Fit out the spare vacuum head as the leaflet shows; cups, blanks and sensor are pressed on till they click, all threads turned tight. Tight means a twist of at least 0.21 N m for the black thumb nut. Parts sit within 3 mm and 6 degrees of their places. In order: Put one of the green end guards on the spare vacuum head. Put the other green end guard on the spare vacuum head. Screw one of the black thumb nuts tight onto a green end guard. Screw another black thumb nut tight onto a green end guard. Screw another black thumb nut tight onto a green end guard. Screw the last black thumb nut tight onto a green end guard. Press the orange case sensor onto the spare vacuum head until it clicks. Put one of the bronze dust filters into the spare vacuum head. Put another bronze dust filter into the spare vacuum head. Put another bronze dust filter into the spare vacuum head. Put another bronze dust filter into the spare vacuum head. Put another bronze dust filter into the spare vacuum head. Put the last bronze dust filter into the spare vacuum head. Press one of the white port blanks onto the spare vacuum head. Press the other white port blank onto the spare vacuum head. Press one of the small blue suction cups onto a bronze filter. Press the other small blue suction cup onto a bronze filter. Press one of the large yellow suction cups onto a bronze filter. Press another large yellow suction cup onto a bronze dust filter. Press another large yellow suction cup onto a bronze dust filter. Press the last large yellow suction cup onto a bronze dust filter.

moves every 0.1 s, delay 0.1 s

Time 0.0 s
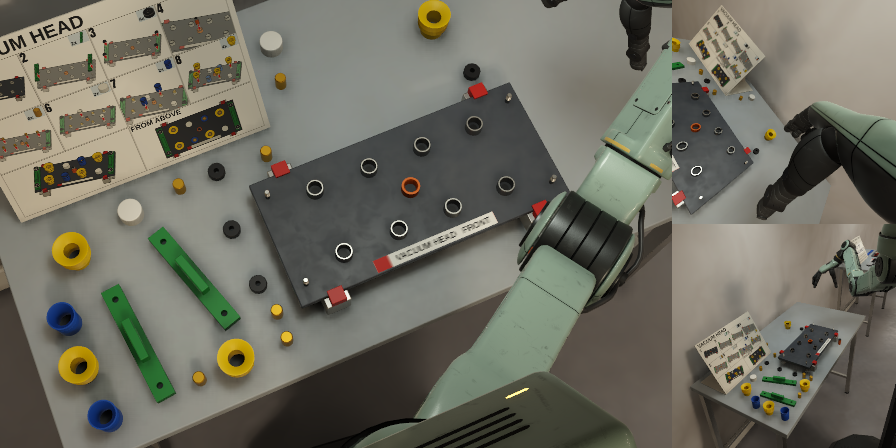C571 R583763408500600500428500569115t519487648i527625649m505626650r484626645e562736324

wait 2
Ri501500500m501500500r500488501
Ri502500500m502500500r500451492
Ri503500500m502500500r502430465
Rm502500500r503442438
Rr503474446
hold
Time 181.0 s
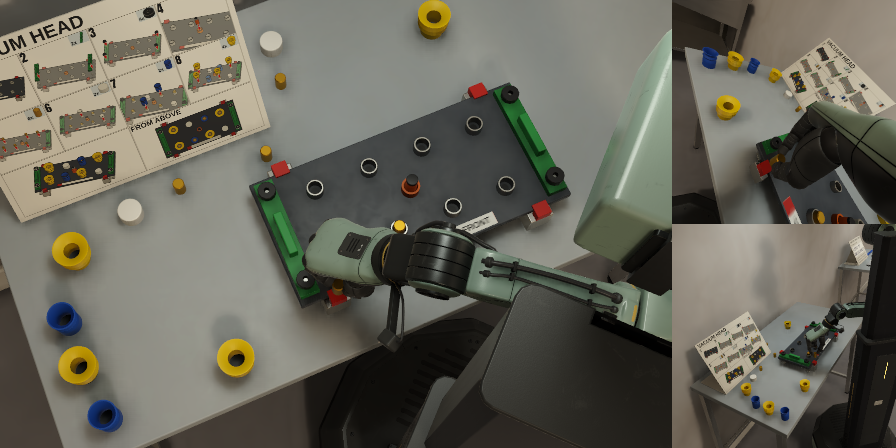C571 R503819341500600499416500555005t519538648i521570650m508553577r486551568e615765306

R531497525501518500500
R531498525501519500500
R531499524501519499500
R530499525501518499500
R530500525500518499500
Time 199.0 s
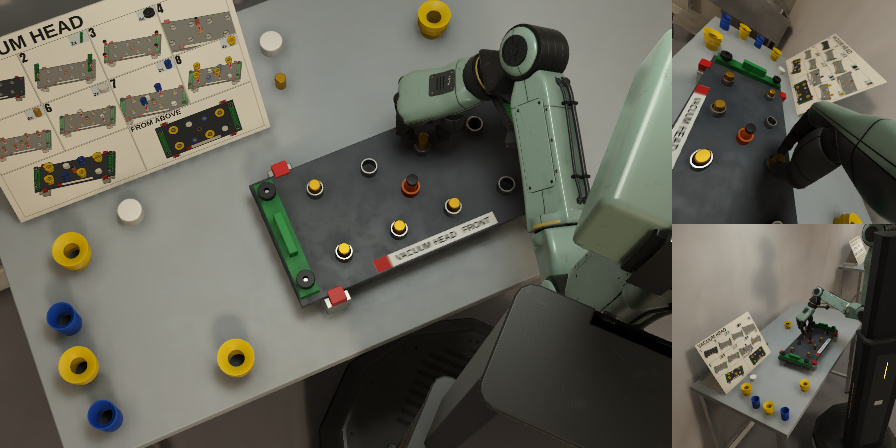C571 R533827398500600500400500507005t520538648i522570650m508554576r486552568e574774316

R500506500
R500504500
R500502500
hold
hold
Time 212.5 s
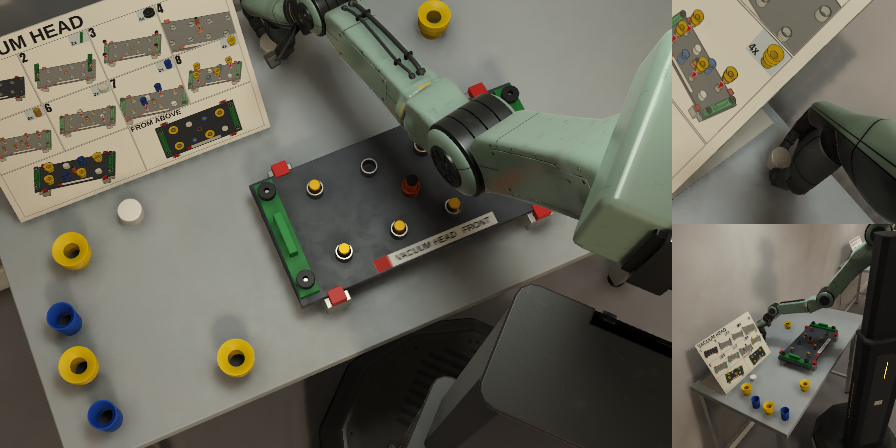C571 R473845450500600500434501575018t520529648i521580650m508552588r487548578e542758364

R500498500m500500496r500500496
R501488500t503527492m500500496r500500497
R504477498m500500496r500500497
R511472495m500500496r500501497
R517471492500500500500
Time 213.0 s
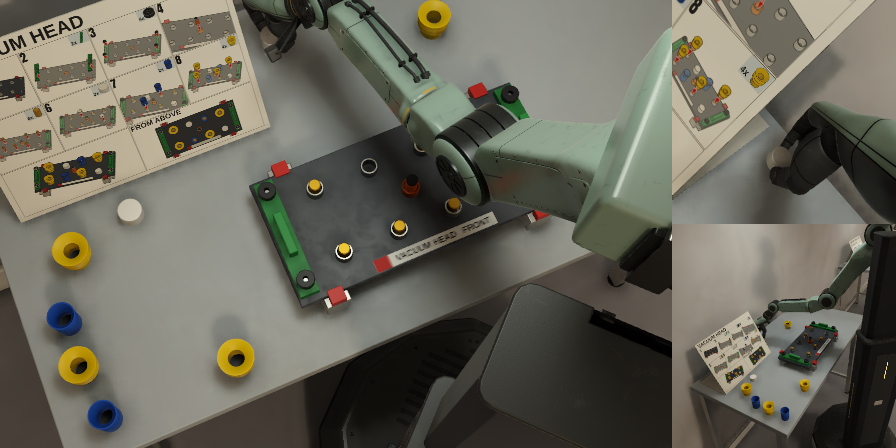C571 R475836449500600500434500575017t520530648i520579650m508552581r487549572e546761360

R524474489i505473491m500500496r500501497
R534479484
R542485481m500501497r500501497
R544492480
R538499482
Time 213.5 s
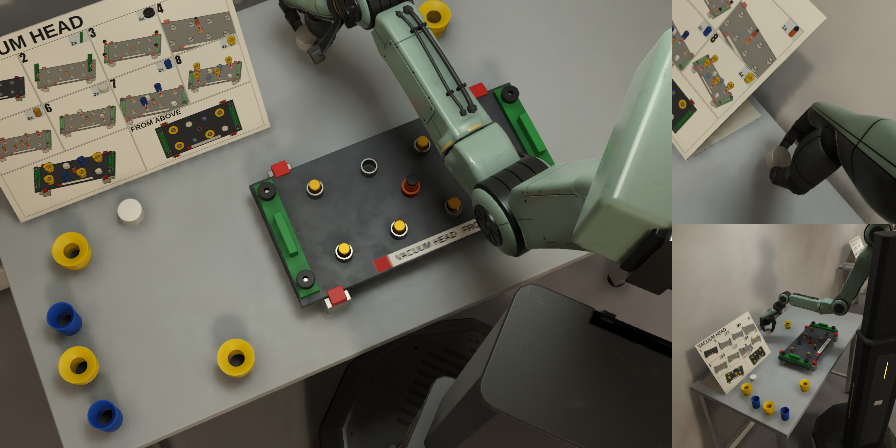C571 R494826440500600501434499576017t520530648i522579650m508553577r487550568e559770345

R527506488m500501499r500502499
R515509493
R506506498
hold
R500500500
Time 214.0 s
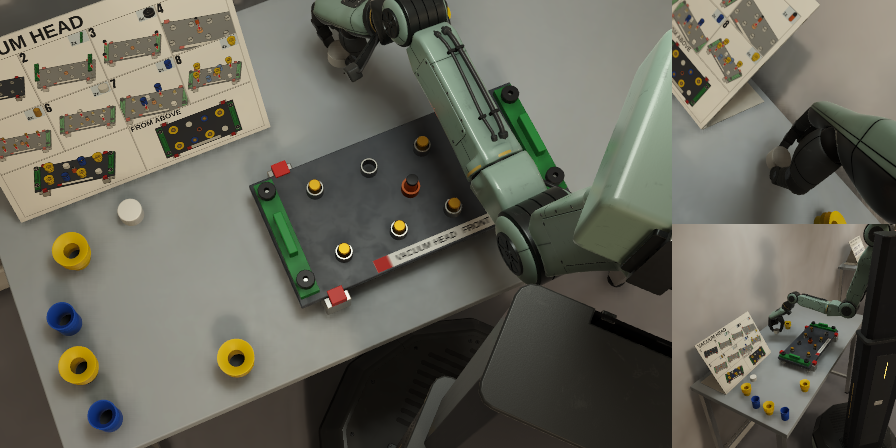C571 R502828437500600500434500575018t520530648i522579650m508554576r486552567e563771340

hold
hold
hold
Rt504526493 B495500500
B484500500
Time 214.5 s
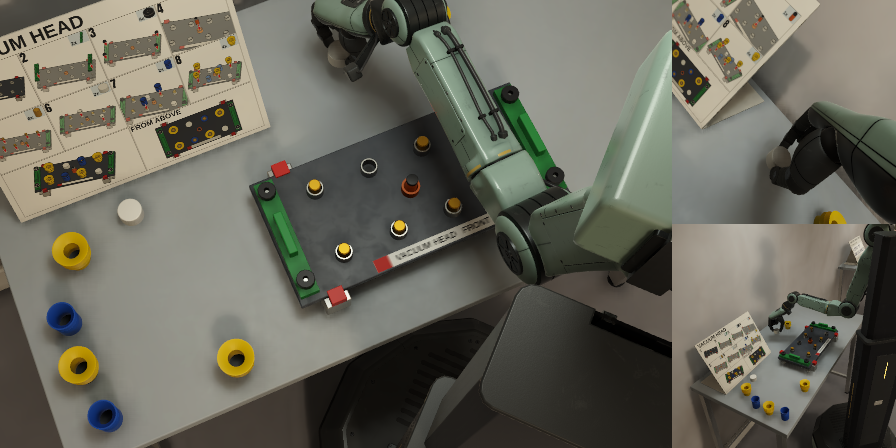C571 R501828436500600500434500575018t520530648i522579650m508554576r486552567e563771339

B471500500
B460500500
B453500500
B450500500
B452500500
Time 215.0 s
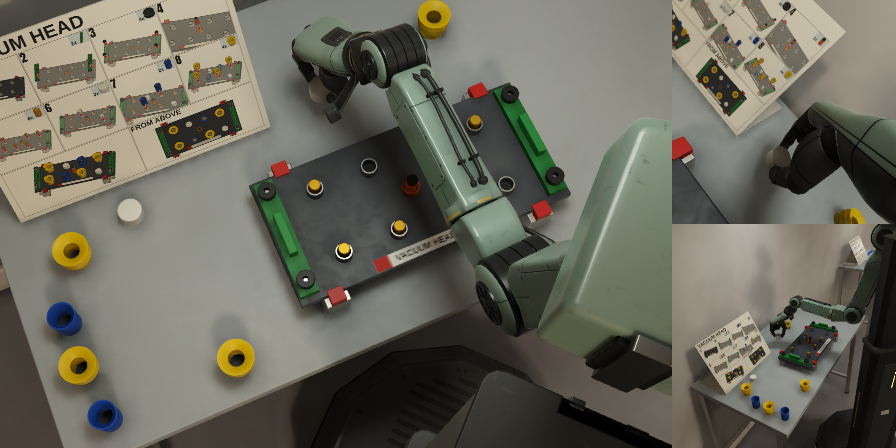C571 R492828415500600500434500575018t521530648i522579650m508554576r486552567e554771319

B458500500
B468500500
B481500500
hold
hold
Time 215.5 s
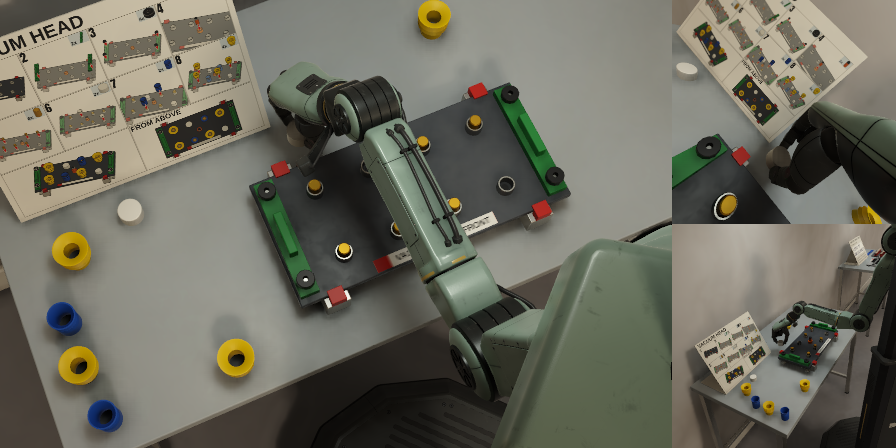C571 R486828402501600500434500575018t521530648i522579650m508554576r486552567e548771306

hold
hold
Rt504527492
hold
hold
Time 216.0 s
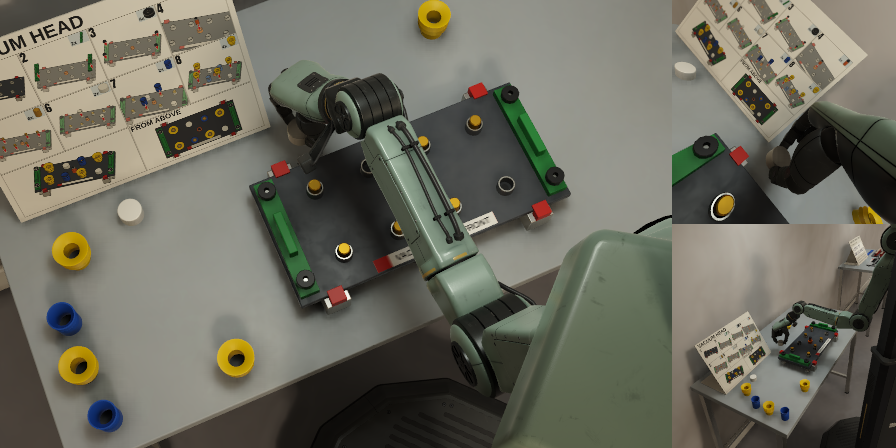C571 R486828403500600500434500575018t522530648i522579650m508554576r486552567e548771306

hold
hold
hold
R504492497
R510486495
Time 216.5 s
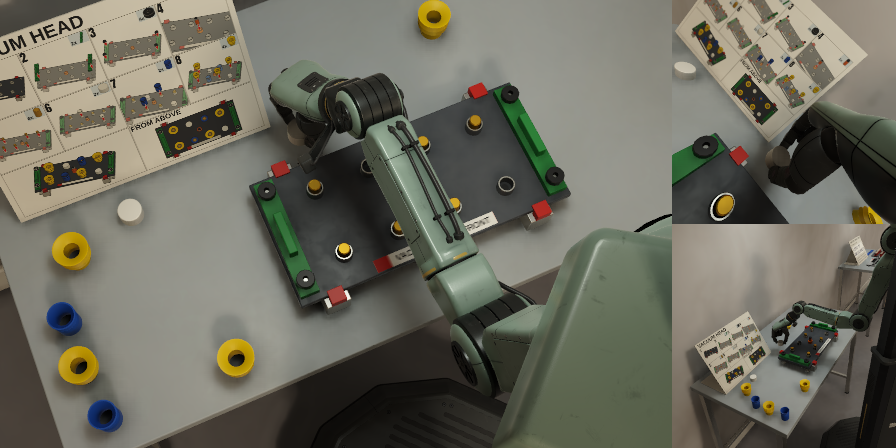C571 R487827403500600500434500575018t522530648i522579650m508554576r486552567e548772306

R520488490
R530493485
R536497482
R538499481
R535501483
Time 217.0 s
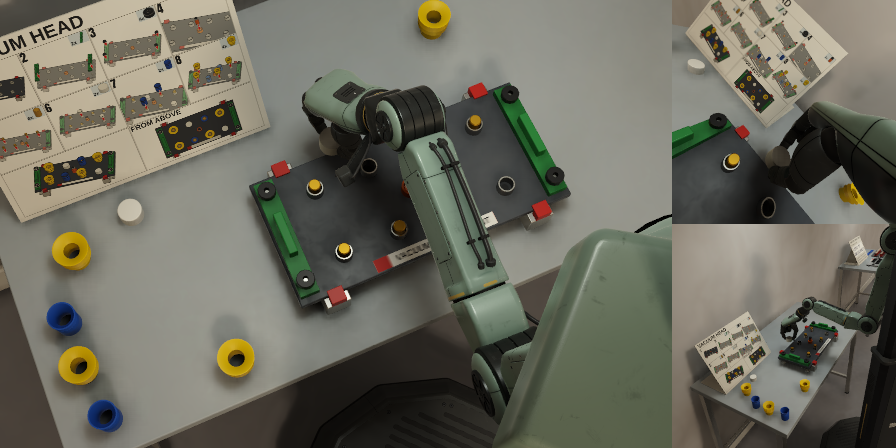C571 R503823394500600500434500575018t522530648i522579650m508554576r486552567e555774294

R529503486
R520506490
R512508494
R505505498
hold
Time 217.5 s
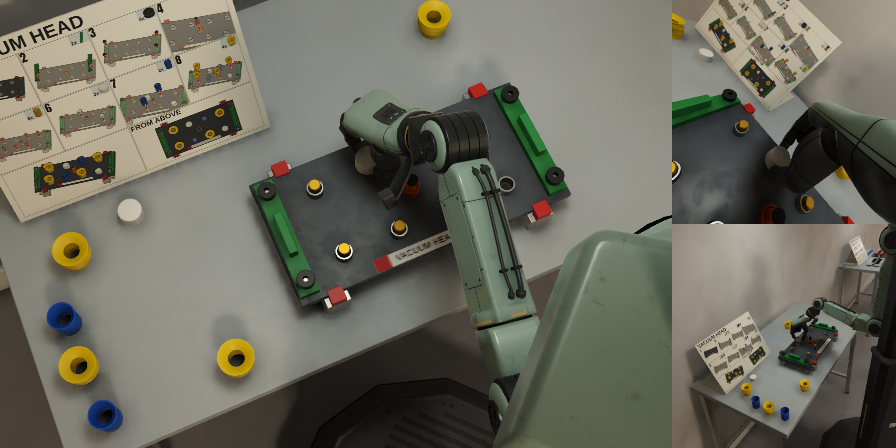C571 R513825389500600500434500575018t522530648i522579650m508554576r486552567e558774287

R500500500
hold
R500501500
R501503501
R502505501
R502507501
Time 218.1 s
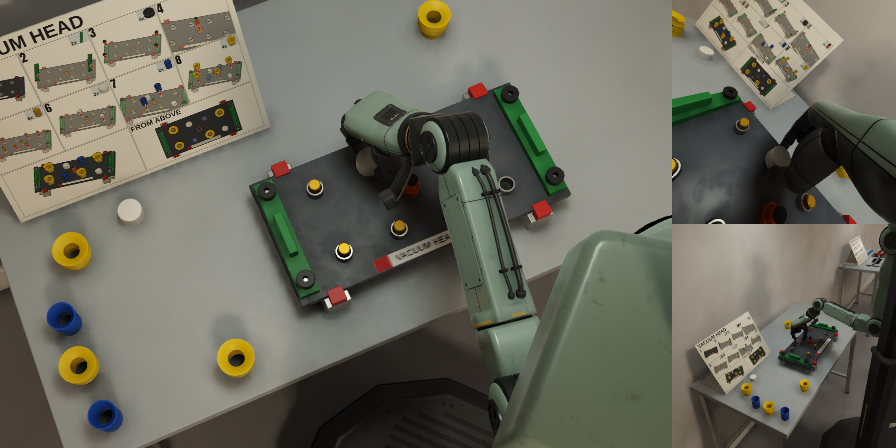C571 R513827390500600500434500575018t522530648i522579650m508554576r486552567e558774287

R501508500
R500508500
R500509500
R500510500
R500509500
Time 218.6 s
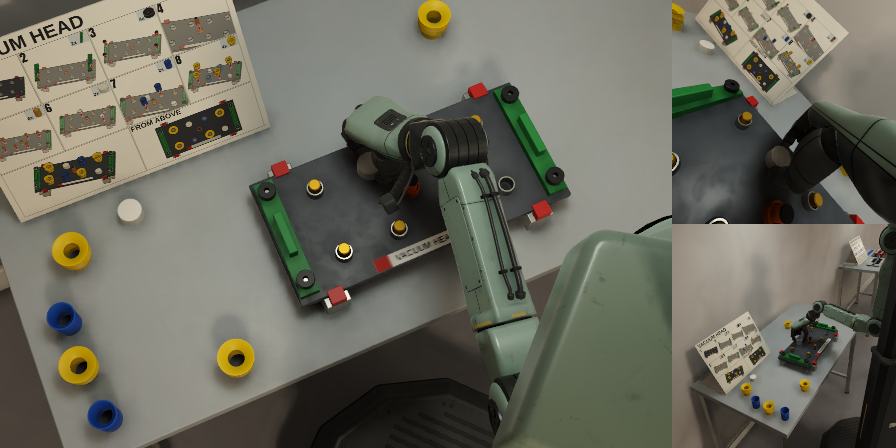C571 R513832390500600500434500575018t522530648i522579650m508554576r486552567e558774287

R500508500
R500510499500499500500
R500510500t501527492i503475491
R501509500
R501505500
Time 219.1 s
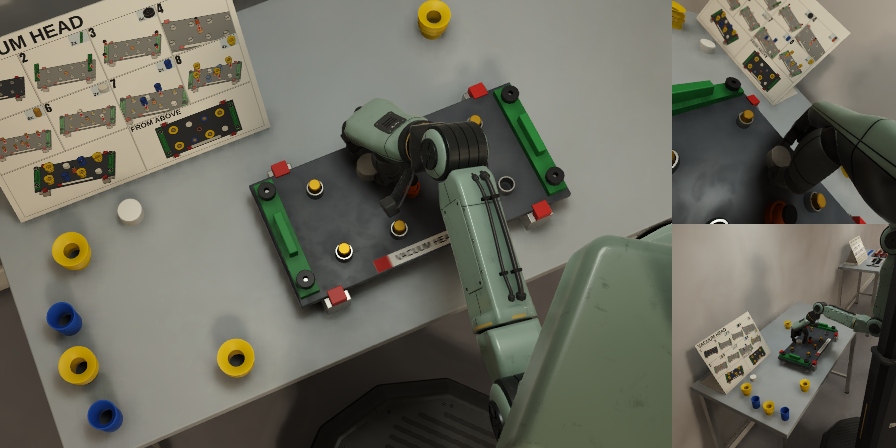C571 R513832390500600501434499575018t523529648i522578650m508554576r486552567e558774287

R500501500
R500499500
R501498500
R501497500
hold
Rt500527492i503474491
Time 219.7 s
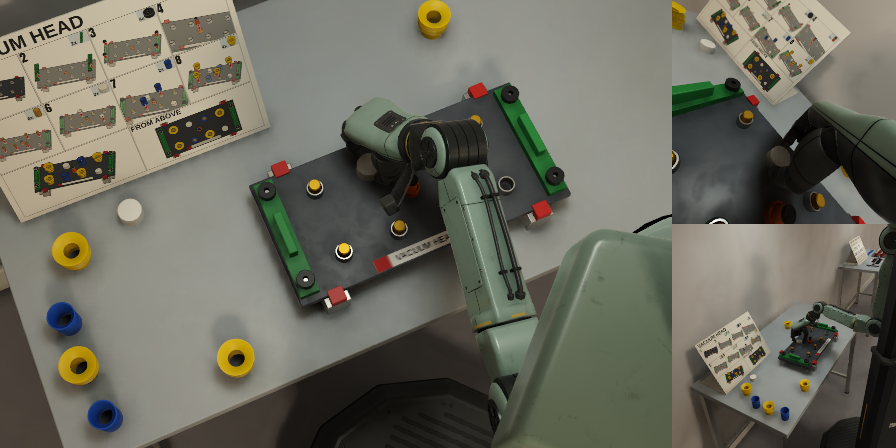C571 R513832390500600500434500575018t522529648i522579650m508554576r486552567e558774287

hold
R500498500t500520495i502480494
Rt500507499i501493499
R501499500t500499500i501500500
Ri500501500
hold
Rt500499500
R500499500t500497500i500502500
Rt499493500i499508500m500499504r500498503
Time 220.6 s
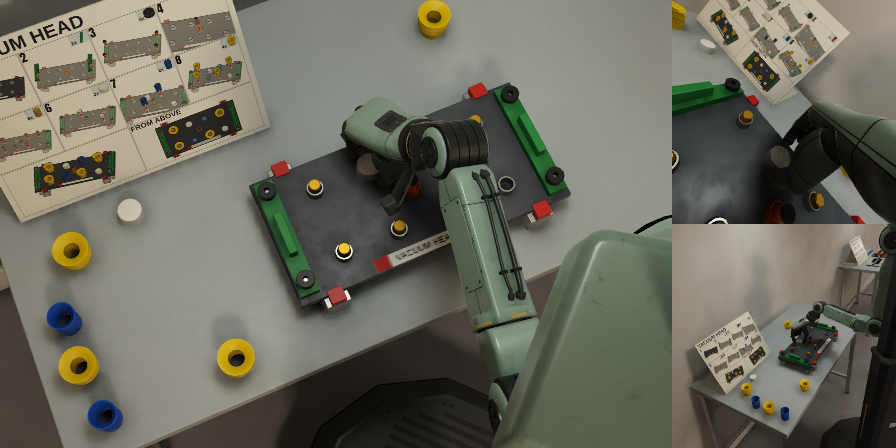C571 R513831390500600500434500575022t523527649i522582650m508554576r486552567e558774287

R499497500t498491500i498513499m500500507r500497507
R497489499500499500500t498491500i498512499m500500507r500497508
R491480498500497500500t498495500i499507500m500500507r500498507
R478478496500495500500m500499506r500499505
R465480494500494500500m500499505r500500504
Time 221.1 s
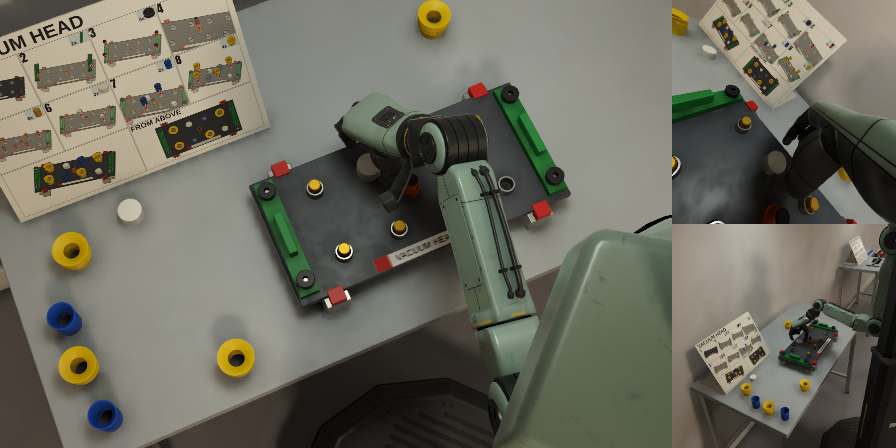C571 R510825389500600501432500573039t520516649i520596650m508553585r487548577e557774288

R456486493500494500500
R451491492499493501500
R450496491499492501500m500500501
R450497491500493501500
R450499491500493501500i499500500
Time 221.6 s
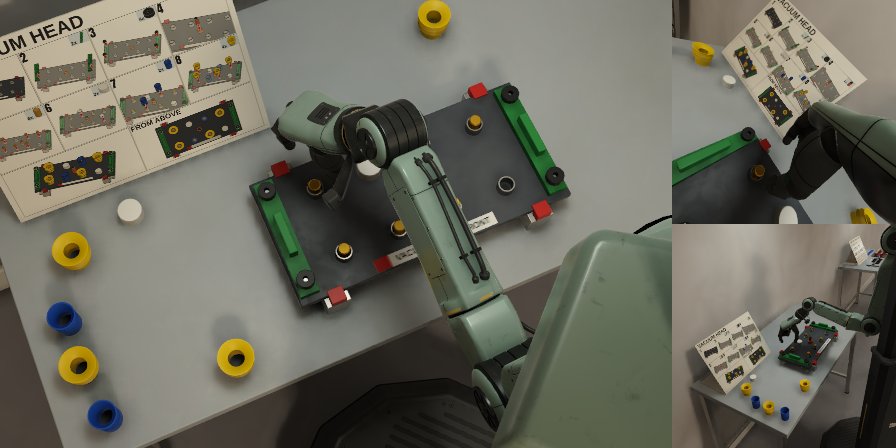C571 R485820385500600500423500563039t520516649i520596650m508552589r487548580e552773296

R450500491500492501500
R449501492500492501500
R449501492500493501500
R450502492500493501500
R450504491500493501500
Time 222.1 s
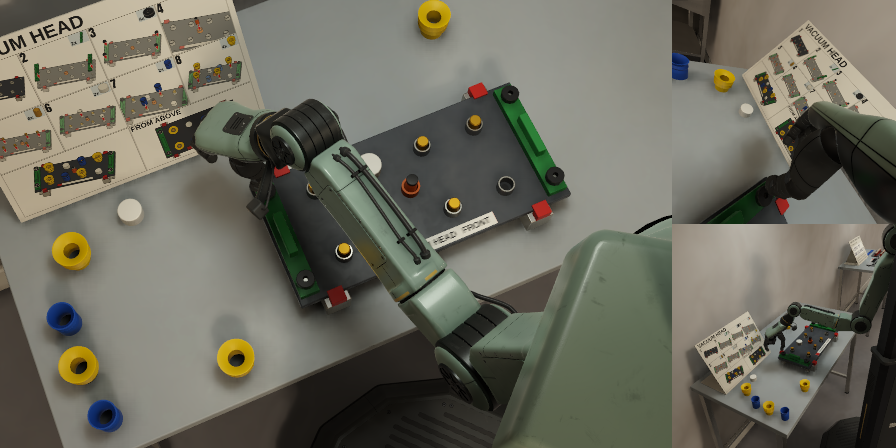C571 R457820381501600500415500552039t520516649i519596650m508552590r487548580e539770306

R450507491500493501500
R451509492500493501500
R452514493500493501500
R455519493500493501500
R465525494500493501500
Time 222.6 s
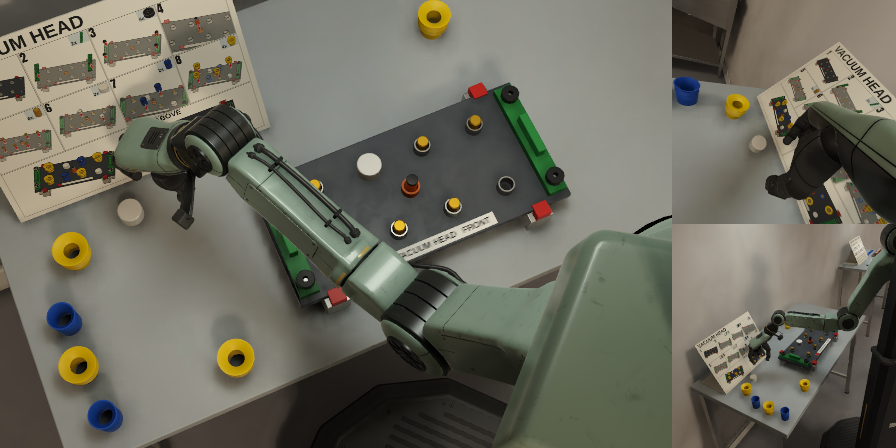C571 R429826377501600500408501540039t520516649i519596650m508552590r487548580e522763314

R475527496500494501500
R487524498500496502500
R496518500501498502500
R501511500
hold
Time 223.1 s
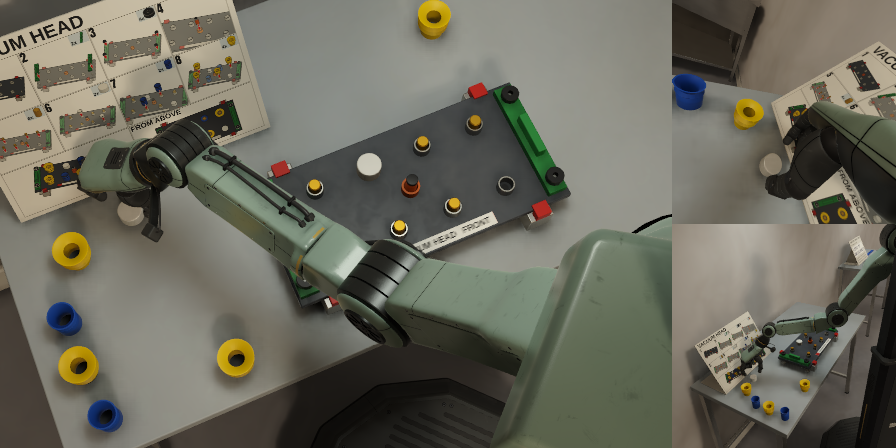C571 R420838375500600500405500532039t520516649i519596650m508552590r487548580e515758318

hold
R500500501
hold
R500501501t499502500i500498500
R500505500t499505500i500495500
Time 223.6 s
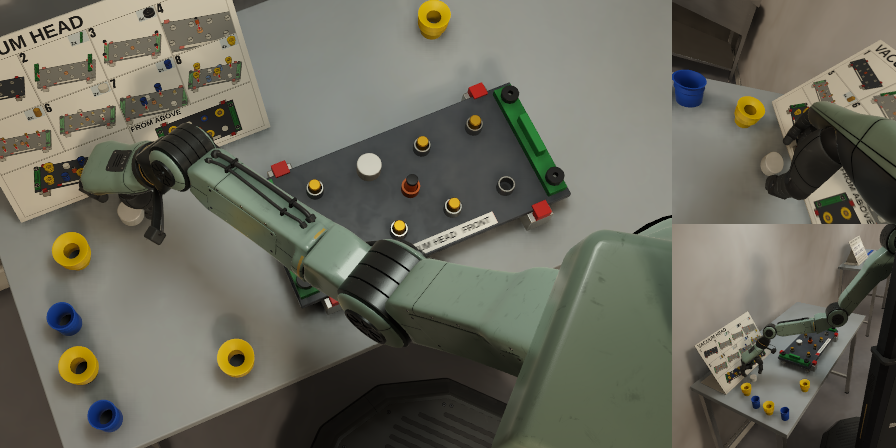C571 R420838375500600500405500532039t520516649i519596650m508552590r487548580e515758318

R500509500t500505500
R500512500t500504500i500495500
R500511501500500500500t500504500i500494500
R500509500i500494500
R500507500t500504500i500494500
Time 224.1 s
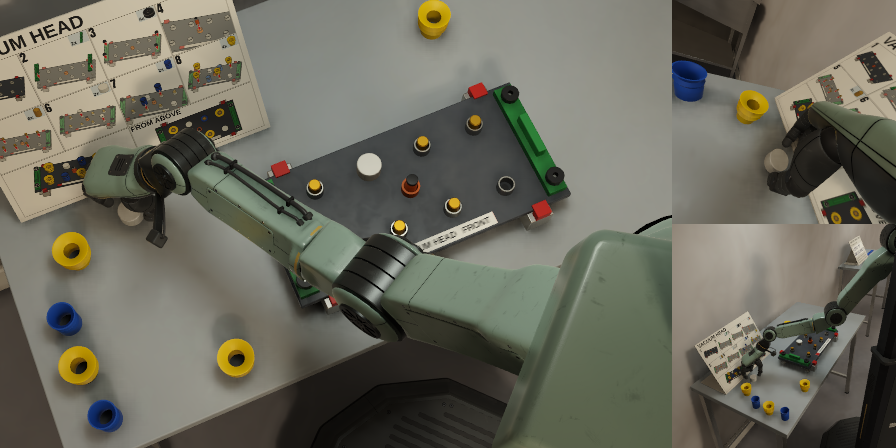C571 R420843375500600500405500532029t519522649i519589650m508552590r487548580e513756320

Rt500504500i500494500
Rt501504500i501494500
Rt500504500i501494500
Rt500504500i501494500
Rt500504499i500494499
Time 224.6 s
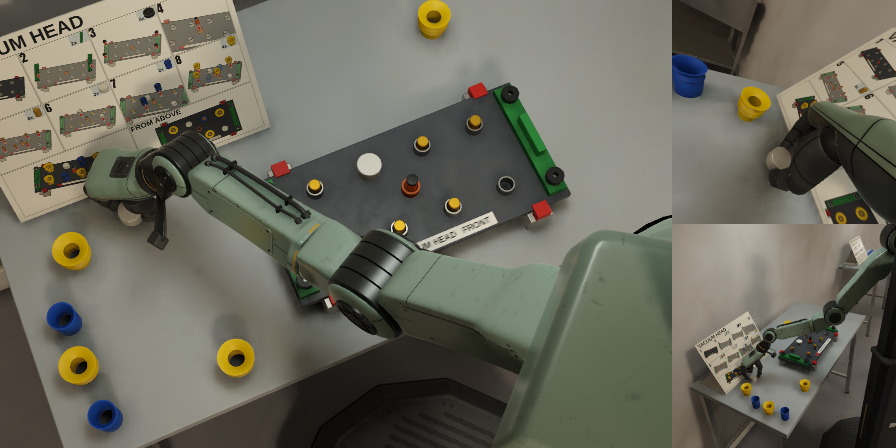C571 R420845375500600500405500532021t519527649i520581651m508552590r487548580e513756320

Rt501515497i502485496m500500497r500500497
Rt502525493i504476491m500500496r500500496
Rt503528492i505474491
Rt503529492i504473491m500500496r500500497
Rm500500496r500500497
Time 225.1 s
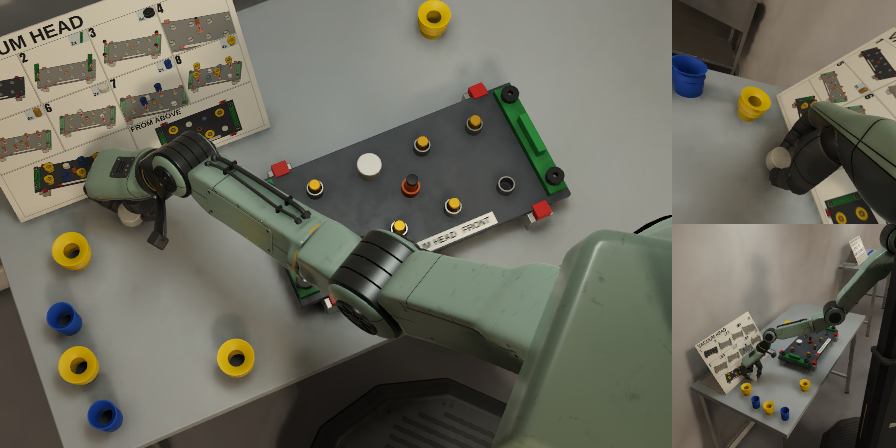C571 R420845375500600500405500532018t519529648i522579650m508552586r487549576e513756320

R501498500m500500496r500500497
R502488500m500500496r500501497
R504477500m500500496r500501497
R512471500500501500500
R519469501m500501497r500501497
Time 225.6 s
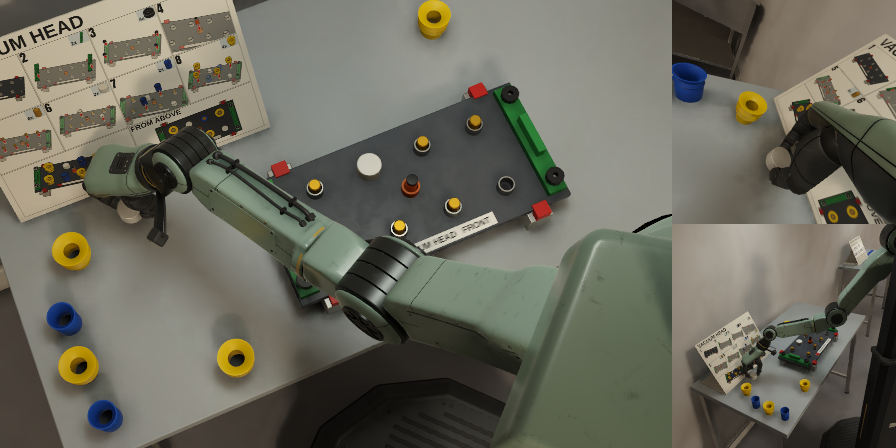C571 R421838375499600501405499532018t519529649i520579650m508553579r487550571e518760317

R526470501499501500500
R535472503499502499500
R543476503t504529492m500501499r500502499
R549480503500502499500
R552485503
